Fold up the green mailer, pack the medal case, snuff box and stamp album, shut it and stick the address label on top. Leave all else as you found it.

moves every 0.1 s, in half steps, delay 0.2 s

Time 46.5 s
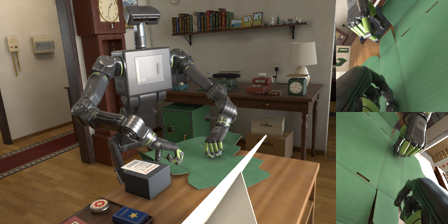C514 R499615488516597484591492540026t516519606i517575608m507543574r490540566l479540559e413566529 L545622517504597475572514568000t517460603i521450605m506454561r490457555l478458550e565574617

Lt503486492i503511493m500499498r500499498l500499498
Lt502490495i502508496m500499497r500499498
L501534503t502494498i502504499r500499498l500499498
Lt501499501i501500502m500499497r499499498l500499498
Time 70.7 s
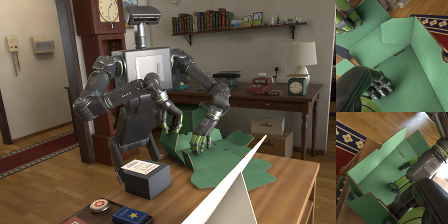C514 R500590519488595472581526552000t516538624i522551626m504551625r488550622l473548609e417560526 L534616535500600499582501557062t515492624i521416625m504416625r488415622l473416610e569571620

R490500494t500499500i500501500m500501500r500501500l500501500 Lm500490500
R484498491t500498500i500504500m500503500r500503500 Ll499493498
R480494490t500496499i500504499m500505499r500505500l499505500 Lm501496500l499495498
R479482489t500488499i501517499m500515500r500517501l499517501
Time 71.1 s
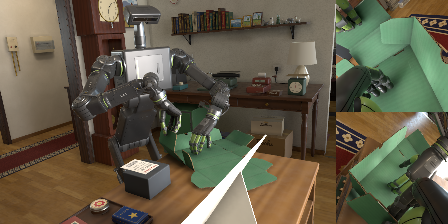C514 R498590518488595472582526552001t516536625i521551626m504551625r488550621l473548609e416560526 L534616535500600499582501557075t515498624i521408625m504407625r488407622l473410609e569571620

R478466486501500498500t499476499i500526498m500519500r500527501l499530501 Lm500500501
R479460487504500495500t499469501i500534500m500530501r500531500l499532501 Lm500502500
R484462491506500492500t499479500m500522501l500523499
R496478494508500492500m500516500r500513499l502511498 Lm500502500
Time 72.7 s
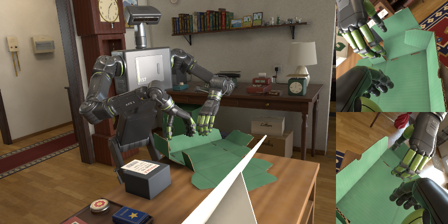C514 R511595519499600493586505551073t515503625i521590626m504591625r488591622l473593608e422564527 L541598549498600497553503585077t515499624i521408625m504407625r488407622l473409608e580568638

R528578512508500497500 L485502561497462503500
R516564509505500498500 L480514570497464501500
R507544505 L475522574498464499500
R499534502 L473526571498466499500
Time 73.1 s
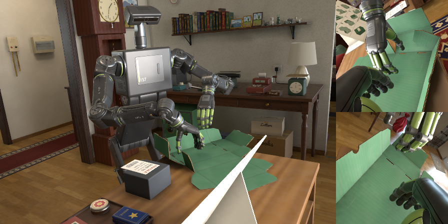C514 R518612522500600500586501551073t515503625i521590626m504591625r488591622l473593608e429571532 L539596561498600493527507596077t515499624i521408625m504407625r488407622l473409608e582569650

R497530501 L474528563497472501500
R498522499 L483522541499484502500
L494512515502494501500
hold
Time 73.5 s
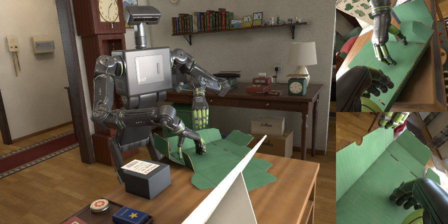C514 R519617523500600500586500551073t516502625i521590626m504590625r488591622l473593608e430574534 L533601576499600491504509599077t515499624i521408625m504407625r488407622l473409608e579574664

Rt499502500
Rm499502501
Rt499503500m499503501
Rt498503500i499501500
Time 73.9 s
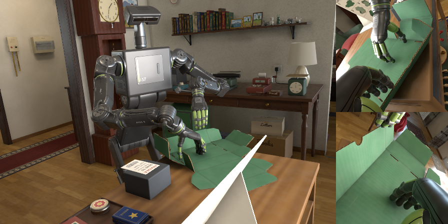C514 R519617523500600500586500551074t516501624i521590625m505589625r488591622l473593608e431574534 L533602576499600491503509600077t515499624i521408625m504407625r488407622l473409608e578575665

Rt498504500
Rm499503501
hold
Rm498503502
Rt498504501i500499500 L501504498
Rm498504502 L502510496t500490500i500510500m500508500r500508500l499509501
R496524498t498505501 L508530497t500487500i500514500m500512500r500512500l499512501
R496526498t498505500 L519546495t500487500i500513500m500512500r500512500l500511500
R496528498 L537546489500502500500t500489500i500506500m500498500r500511500l500502499
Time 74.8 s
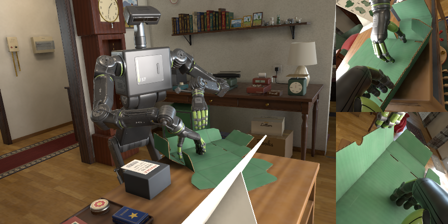C514 R519617523501600500586500551073t515502624i521591625m504590625r488591622l473593608e430574534 L533603576499600491503509600072t515497624i521410625m504409626r488409622l473411609e578575665

L555540482501502498500t500497500i500501501r500505500l500503500
R496530500 L567532474501502498500t500498500r500504500
R495530502 L565524469500506500500t500501500i499497501m500502500r500502500
Rt497502500m502501500 L561510463500510500500t500490498i499500500m500507499
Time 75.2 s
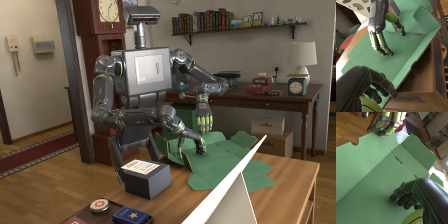C514 R520617522501600499587499550072t515504624i521591625m501592626r488591622l473593608e431574534 L539610575499600491505509599046t515483624i522430624m504414626r488423622l472421609e579573669

L553496457501514498500t501476495i499506499m500511499
Rt498501501m503499501 L541478454501518498500t503467490i499509498m500512498
Rm503499501 L520466452500524500500t500508502i500491502m500504501
Rm504499501 L497464449500526500500m500502501
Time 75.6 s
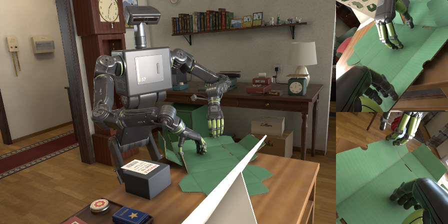C514 R520617523501600499587500550073t514504624i521591625m501593625r488591622l473593608e431574534 L552612568498600491513509599031t515473623i521434624m504420625r488425622l472423609e582569667

Rt498501500m504499501 L480472448500524500500t497524505
Rt499501500m502500500 L461482453500522500500t498511501
Rt500506500i500497500m500498500 L450492464498522499500t500502500
Rt500511500i500494500m500496500 L440502477498524499500
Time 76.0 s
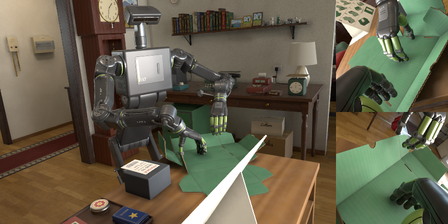C514 R520617522501600499587500550073t515504625i521591625m504593625r488591622l473593608e431574534 L553605557497600492531509595039t515479624i521426626m504425625r488425622l472424609e584566655

L437512491500522500500t501491500
Rt500508500i500497500 L438522502500522500500t500489500
Rt501505500i500499500 L449522507499520502500t500487499
Rt501503500i501500500m501497500 L477494493499516502500t500488499
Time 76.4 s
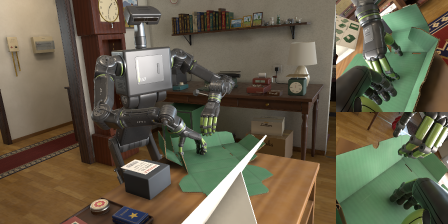C514 R520617523500600499586500550071t515504624i520588625m503593625r488591622l473593608e431574534 L541604552496600493547508588048t515489625i521426626m504426625r488425622l472424609e582568646

Rt501502500i501501500 L504466474497512501500t500488498
L531452461497512501500
Rt500501501m500498501 L552452459499516502500
L576460464499522502500t499503501
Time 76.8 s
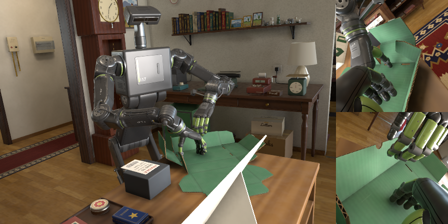C514 R520617523500600499586500550071t515504624i521588625m504592625r488591622l473593608e431574534 L535602551495600493557509582037t516478624i521426626m504426625r488425622l472424609e581568641

L592470467499526502500t499506501
Ri500501500 L591478458498530499500
Rt500501500 L580490444496532498500
Rt500501500 L561506432493530497500
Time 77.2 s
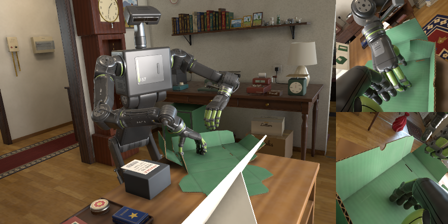C514 R520617523500600499586500551071t515504624i521589625m504591625r488591622l473593608e431574534 L551593543492600494569510572037t515477624i521426626m504426625r488425622l472424609e583561634

Ri500501500 L546520426492526494500t500501500
L533526431490520492500
L522528442490516492500
L513522464494508493500
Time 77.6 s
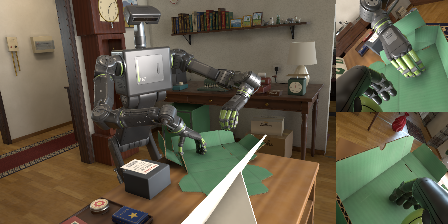C514 R520617523500600499586500551072t515503624i521589625m504591625r488591622l473593608e431574534 L565593529491599491584512554039t515480624i521426626m504426625r488425622l472424609e576555616

hold
hold
hold
hold
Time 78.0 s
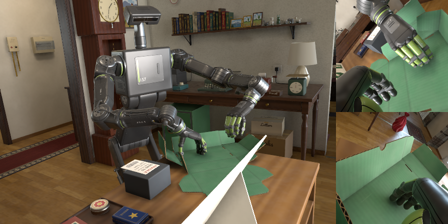C514 R520617523500600499586500551072t515504624i521590625m504591625r488591622l473593608e431574534 L568596521494599488588511547040t515480624i521426626m504426625r488425622l472424609e569551605

hold
R489514500 L510502491496488498500
R489500500 L524502484494476500500
R491496501 L531504483492468499500
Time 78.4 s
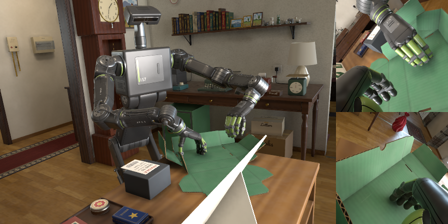C514 R520617523500600499586500551072t515503624i521590625m504591625r488591622l473593608e431574534 L568597521495599487588511547040t515480624i521426626m504426625r488425622l472424609e570551605

Rt500498500i500501500m500498500 L531502483490466498500
R498496504 L531502483490464498500e515506521
L533506483490464498500
R501498503 L533508483490466498500
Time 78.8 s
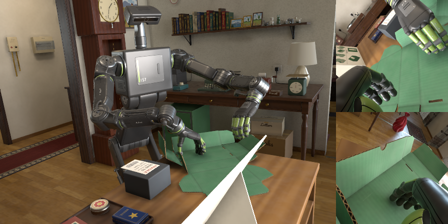C514 R519617522500600500586500551071t515504624i521590625m504590625r488591622l473593608e430574534 L575597516499598481576513564040t515480624i521426626m504426625r488425622l472424609e572554610

R503500503 L531510483490464498500
R503500503499500502500 L531514483490464498500
R503500503 L531518483490464498500
R504500502 L531524483490466498500
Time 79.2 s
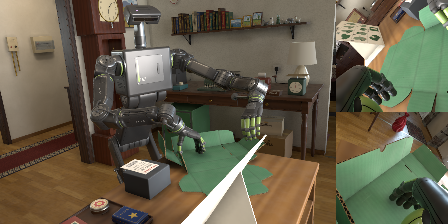C514 R519616523500600500586500551073t515503624i521590625m504590625r488591622l473593608e430574534 L582598512506597475556517581040t515480624i521426626m504426625r488425622l472424609e575556614

R504500502 L528534484490468498500
R503502503 L519546491494478500500
R503502503499502502500 L509558499498490499500
R505502504 L501556507498496499500
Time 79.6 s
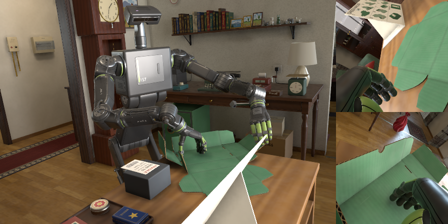C514 R521616523499600500586501551073t515503624i521590625m504590625r488591622l473593608e431573534 L590603508514595471534523591040t515480624i521426626m504426625r488425622l472424609e574560616

R507500505 L496548516
R507502505497500501500 L493528527
R507502505 L490508539501502498500e525508545
L486502548501504498500e530506554
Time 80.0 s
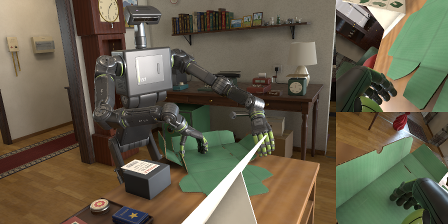C514 R522616524498600500587502550073t515503624i521590625m504590625r488591622l473593608e433573534 L591615508515594471529524593040t515480624i521426626m504426625r488425622l472424609e571565616

L485502552500504500500e526508556
L481502555499504502500t501501501e522508557
L479502556499506502500t501502501i500501500
L475502555500508500500
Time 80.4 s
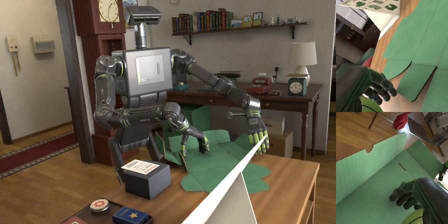C514 R523616524498600498587503550073t515503624i521590625m504590625r488591622l473593608e434573534 L589616518516594470531524592039t514480624i521425626m504426625r488425622l472424609e577567627

L474502552502506501500t500500499
L472500551502506501500t500499499i500500499
L473500549500506500500
L472502547500506500500
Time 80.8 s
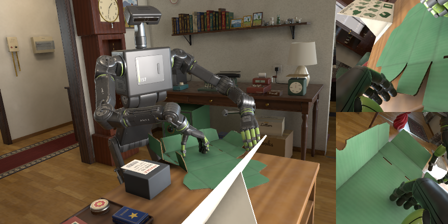C514 R523616524498600498587503550073t515503624i521590625m504590625r488591622l473593608e434573534 L584616530514594469535524591040t515481625i521426626m504426625r488425622l472424609e581569640

L474502541500506500500
L483500525
Li500500501
hold
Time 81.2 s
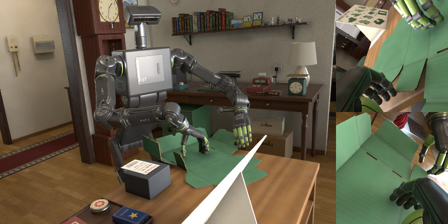C514 R523616524498600498587503550073t515503624i521590625m504590625r488591622l473593608e434573534 L579616540513594469539524589040t515480624i521426625m504426625r488425622l472424609e582569650

hold
hold
hold
R497500503
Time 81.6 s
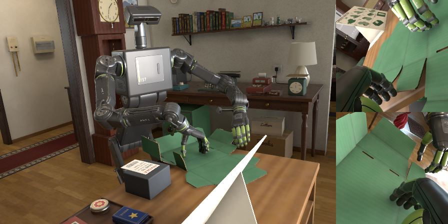C514 R523616524498600498587503550073t515503624i521590625m504590625r488591622l473593608e434573534 L578616540513594469539524589040t515480624i521426626m504426625r488425622l472424609e583568651

R495498502 L497500503
R495500502
hold
hold
R479500509 L497486501498504504500
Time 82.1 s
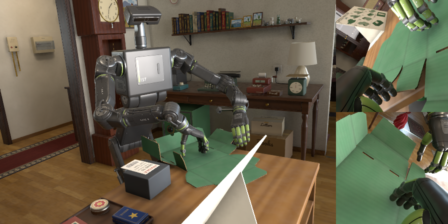C514 R522615524498600498587503550073t515503624i521590625m504590625r488591622l473593608e433573534 L578616541513594469539524589040t515480624i521426626m504426625r488425622l472424609e583568651

R462502514500498500500 L495474502494510508500
R462506514 L492480503490516513500
R474510511503498499500 L490496504488522519500
R487518505 L488504502484526522500
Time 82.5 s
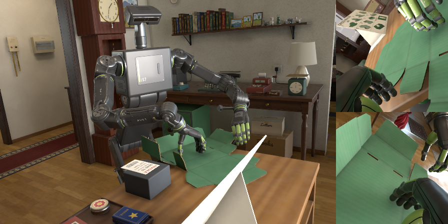C514 R519616526498600498586503550073t515503624i521590625m504590625r488591622l473593608e429574534 L578613541509594467541527587040t515480624i521426626m504426625r488425622l472424609e583567652

R496522500500500500500 L487506499484526522500
L484506496483524521500
Rm500502501 L480506492483522521500
L473510487484514517500
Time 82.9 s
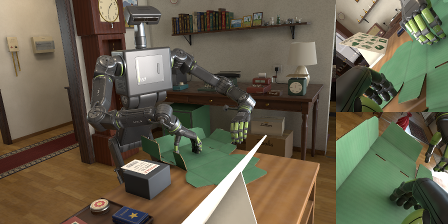C514 R516617527499600499586501551072t515503624i521590625m504589624r488591622l473593608e426575535 L574612541488590458551542575040t515480624i521426626m504426625r488425622l472424609e580572651

Rt501500500i499501500 L469512481489506511500
Rm500502502 L467510480
R496518500m500503502 L469500481
L471488481501500498500
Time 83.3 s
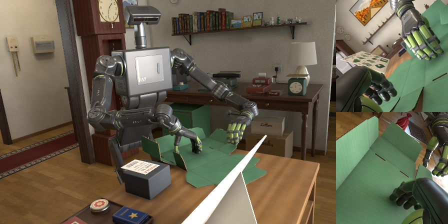C514 R516617527500600499586501551072t515503624i522590625m504590624r488591622l473593608e426575535 L568614538472582450552557564040t515480624i521426626m504426625r488425622l472424609e574578645

L468478478503500497500t501495500
L463468474509500493500t503489500e522470483
Rm499505502 L467462475516500487500t502494500
Rm499505502 L463466474517500485500t502495500
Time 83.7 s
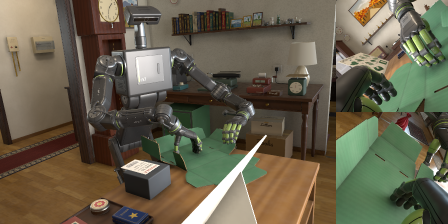C514 R516617527500600499586500551072t515502624i521591625m505589625r488591622l473593608e426575535 L562611534472583451553556564043t514484624i521426626m504426625r488425622l472424609e574578643

L458476471514500488500t501496500
L456486471509500493500
Rm498505502 L456498471503500497500
Rt500499500m498506502 L458512471497500501500
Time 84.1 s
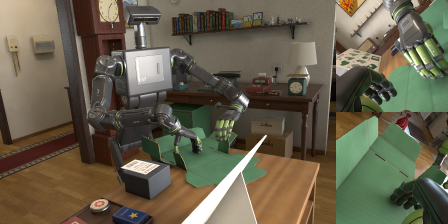C514 R516617527500600499586500551072t515503624i521591625m505589625r488591622l473593608e425575535 L555604528481590461557543570039t516480624i521426626m504426625r488425622l472424609e579570637

L461524475494500504500
L468538482491500507500t500499500
R496520500 L480540490491500507500
Rm499506502 L500514500
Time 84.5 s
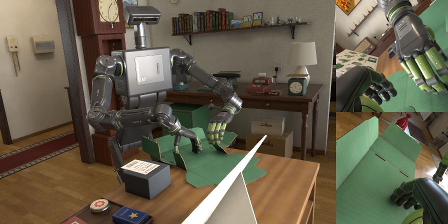C514 R516617527500600499586500551072t515503624i521591625m504590625r488591622l473593608e425575535 L546606522481590461558543570038t515479625i521426626m504426625r488425622l472424609e575572631

Rm498507502 L516478509t500501500
Rt499499500 L529452519503500497500e536464517
L535438525507500494500t500502500e545450517
L539438527510500491500t500502500
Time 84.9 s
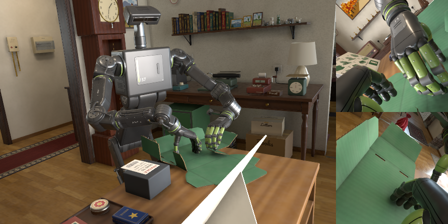C514 R515617527500600499586500551072t515503624i521591625m504590625r488591622l473593608e425575535 L545608521478588457556547568037t515478624i521426626m504426625r488425622l472424609e573575631

L536450524513500490500
Rt500499500 L521472513
Rm499508501
L500502500502500501500
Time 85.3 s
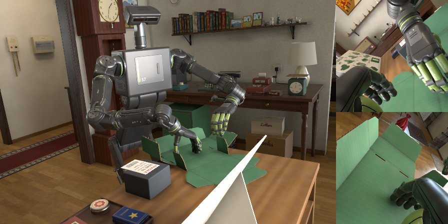C514 R515617527501600499586500551073t515503624i521591625m504590625r488591622l473593608e425575535 L553595527484592463559539571040t515480624i521426626m504426625r488425622l472424609e581565635

L500502500
hold
hold
hold
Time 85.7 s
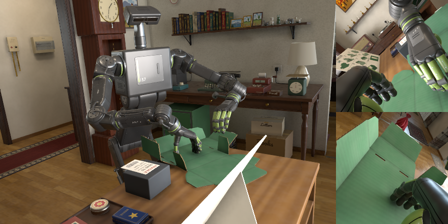C514 R515617527500600499586500551073t515503625i521591625m504590625r488591622l473593608e425575535 L554594527484592465559538572040t515480624i521426626m504426625r488425622l472424609e582563635

L502502501
Rm498508501
hold
L500504500
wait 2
R497522501 L482498527510496498500
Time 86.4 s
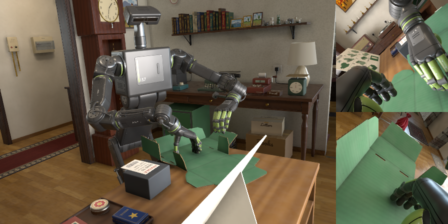C514 R515617527500600499586500551073t515503625i521591625m504590625r488591622l473593608e425575535 L554594527484592465559538572040t515480624i521426626m504426625r488425622l472424609e582563635

R497524501 L466496555519492495500
R497526501m498509502 L457494577524488495500
R497528501t500499499 L452496588528484496500
L452500595526480496500
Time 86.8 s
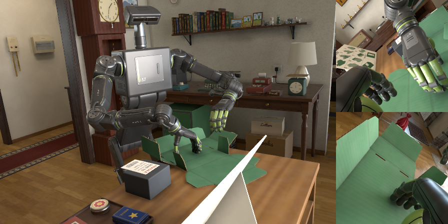C514 R515617527500600499586500551073t515503625i521591625m504590625r488591622l473593608e425575535 L550594533487595471557531576040t515480624i521426626m504426625r488425622l472424609e584561638

L455502596521476496500
R496528500m498510502 L462508597517470496500
Rt500500501 L467512595512466496500
L469520589512464498500
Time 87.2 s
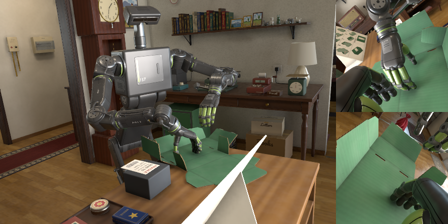C514 R515617527501600499586500551073t515502624i521591625m504590625r488591622l473593608e425575535 L540593554494599486546515588040t515480624i521426626m504426625r488425622l472424609e588557649

L470526576509464499500
Rm498511502 L474536556506468500500
L477544538504474500500
L488532519504486500500
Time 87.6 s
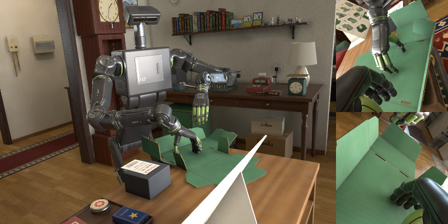C514 R515617527501600499586500551073t515502624i521591625m504590625r488591622l473593608e425575535 L534597574498600493521508597040t515480624i521426626m504426625r488425622l472424609e588559660

hold
L501504498
Rm498511502
hold
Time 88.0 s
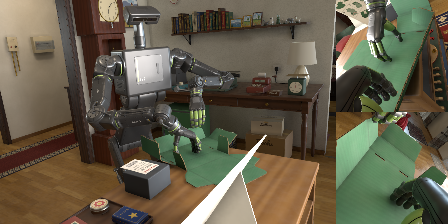C514 R515617527501600499586500551073t515503624i521591625m504590625r488591622l473593608e425575535 L531602580499600495509505599040t515480624i521426626m504426625r488425622l472424609e586564663

Rm498512502 L501508498
R497532501500500504500 L502514496e503496499
L502524494500496500500
R496534498500500504500m498513501 L502532490498490499500
Rt501500500 L505540478496484500500
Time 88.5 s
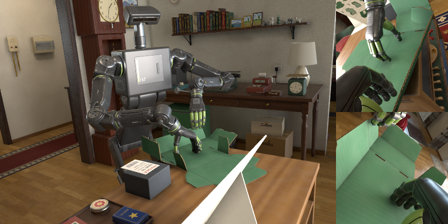C514 R515617527501600499586499551073t515502624i521591625m504590626r488591622l473593608e425575535 L531604580499600495509505599040t515480624i521426626m504426625r488425622l472424609e586564663

R496534500t500501500 L515542465494480500500
L526516459496496500500
L533484457500516500500
L525468450500524500500
